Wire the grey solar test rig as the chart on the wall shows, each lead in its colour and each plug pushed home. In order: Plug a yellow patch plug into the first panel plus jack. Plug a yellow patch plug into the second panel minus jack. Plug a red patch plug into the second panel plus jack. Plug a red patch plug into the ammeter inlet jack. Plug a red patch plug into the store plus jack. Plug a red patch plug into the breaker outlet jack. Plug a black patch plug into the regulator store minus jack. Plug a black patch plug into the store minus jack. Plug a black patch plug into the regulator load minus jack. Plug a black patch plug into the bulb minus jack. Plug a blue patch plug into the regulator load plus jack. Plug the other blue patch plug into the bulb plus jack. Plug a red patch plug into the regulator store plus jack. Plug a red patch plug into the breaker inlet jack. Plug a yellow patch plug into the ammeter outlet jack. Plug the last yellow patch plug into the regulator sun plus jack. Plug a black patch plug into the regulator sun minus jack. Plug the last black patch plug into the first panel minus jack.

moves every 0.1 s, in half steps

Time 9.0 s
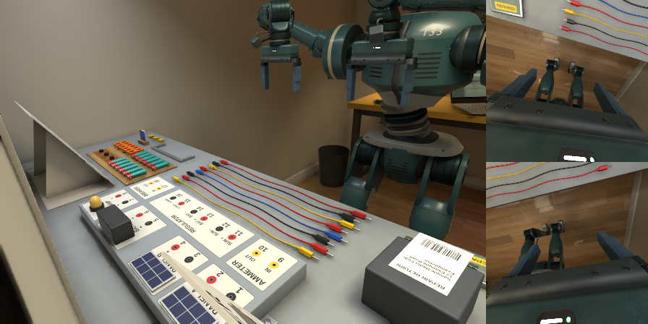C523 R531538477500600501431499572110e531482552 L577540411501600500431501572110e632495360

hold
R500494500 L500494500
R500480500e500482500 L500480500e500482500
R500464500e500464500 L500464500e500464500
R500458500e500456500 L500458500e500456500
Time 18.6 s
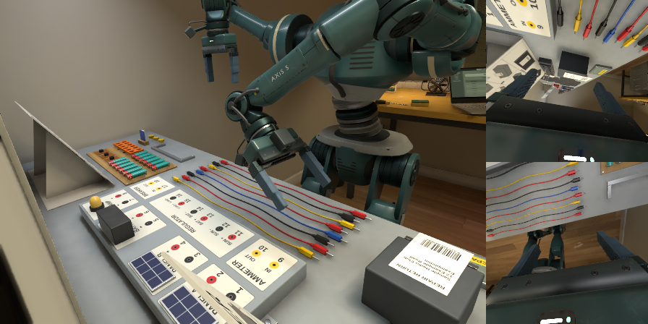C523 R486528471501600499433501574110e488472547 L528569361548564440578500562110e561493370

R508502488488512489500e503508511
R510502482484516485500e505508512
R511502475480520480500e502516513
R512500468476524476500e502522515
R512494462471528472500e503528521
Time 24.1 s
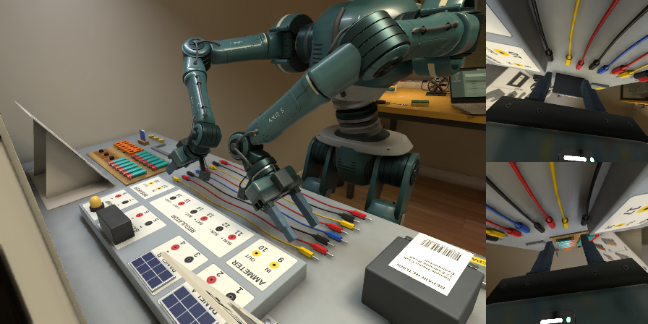C523 R444591453444564553432501427047e467509482 L528590362548564441578499563052e556508373

R500500500
hold
hold
hold
R495514503500508500480 L501518493499502501480
R488530505497516500500 L503534487e504530496
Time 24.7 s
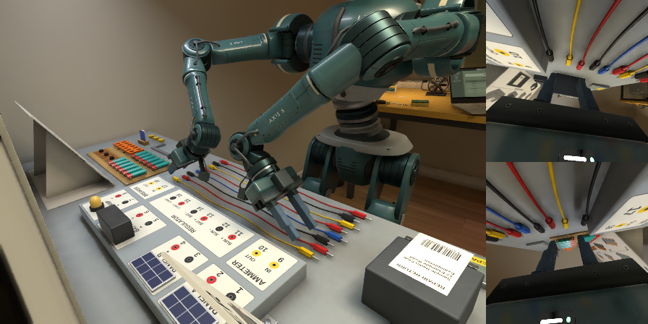C523 R444592453445564554430501429037e467510482 L528592362547564440578500562039e556509373

R488536505497514500500 L503538487e511538491
R493532505500508500500 L502534491e507538495
R497526503 L503528497e500528503
R499522501 L503524497e498516506
R499514501 L501514499e500506503
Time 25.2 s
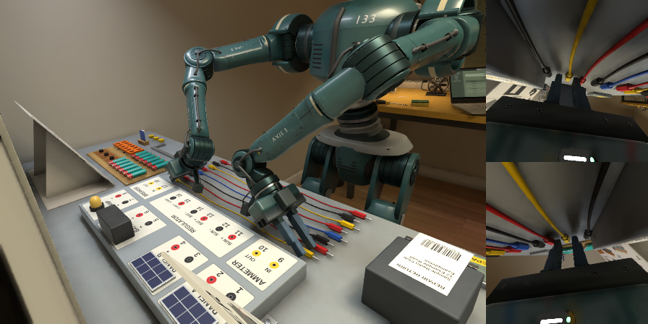C523 R441600454449564558425500434020e469516479 L529600359547564440579500562020e557517373

hold
hold
R500500500500500500480 L499502501500500500480
hold
hold
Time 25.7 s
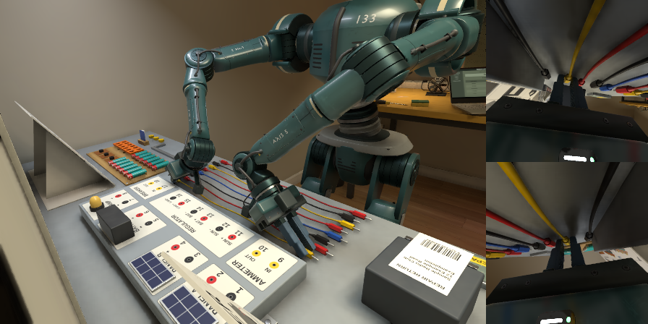C523 R442601455449564558425500434013e469516479 L529601360547564440579500562013e557517373

hold
R500496497 L499496499
R502470489 L496470496
R506440476499502499500 L490440494501498501500
R511420464496506496500e498454493 L487420491504494504500
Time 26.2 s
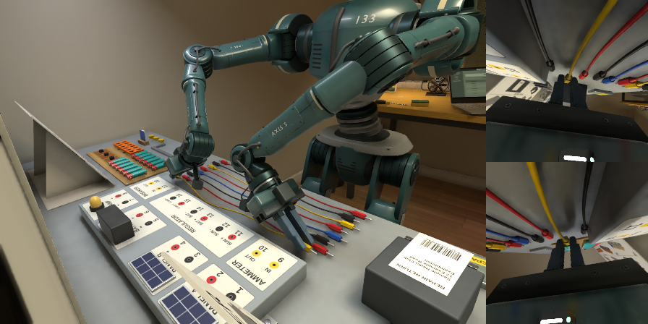C523 R442594452450565557425500434012e468513479 L528594359547565440578500562012e558513371

R514416454493512493500e501452487 L484414488507488507500
R517424448487518491500 L481422488512480511500
R518436447484522488500 L480434490516476515500
R518448449479524487500 L482446490518474516500
R518458449477522487500 L482456490518474519500
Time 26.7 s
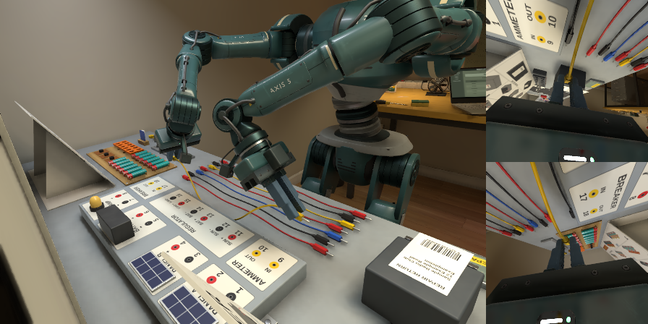C523 R447575438466577555415500448012e469504477 L523575356549576458566500576012e563501365

R517466451477522487500 L481466491517476523500e520476480
R517472451477522487500 L480470493516476525500
R518476449472520489500 L480472493516476525500
R520478448471520490500 L478476491516478525500
R518478446473520492500e502492494 L478478491514478526500
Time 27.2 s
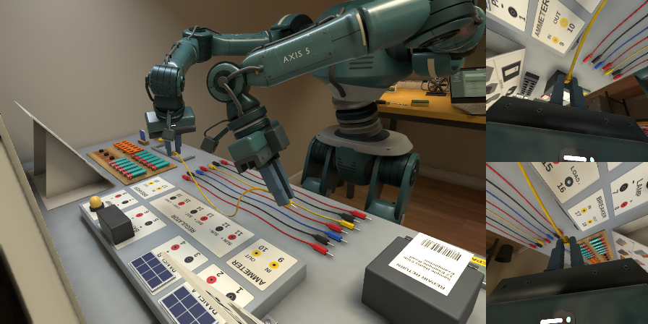C523 R452566424486591539406500466012e470502475 L517567354537591480547500588012e570496359

R519482445473520492500e504490493 L478480491513476525500
R521484444473520492500 L477482490511476526500
R519486442471520493500 L475484492510478528500
R518488441470520495500 L474486490509478529500
R519490439471520496500 L474490490507478528500
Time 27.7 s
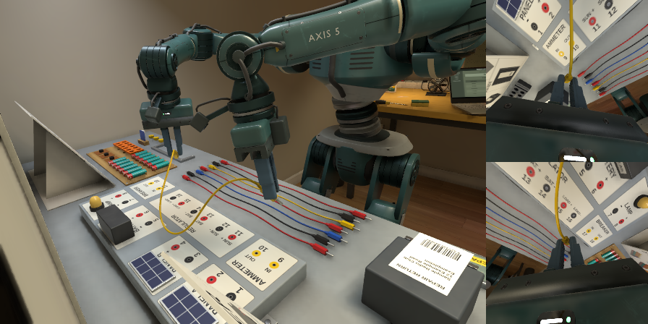C523 R457562408498599515401500485012e470501473 L511562351514599496526500597012e577496354

R520494438470518498500 L474492490507478528500
R519496437469516499500 L471492488508480531500e530500481
R519496434466514499500 L468496488506482532500e532500483
R520500429466512499500 L467498486505486534500
R518504428465508501500e501508496 L468502485504492535500
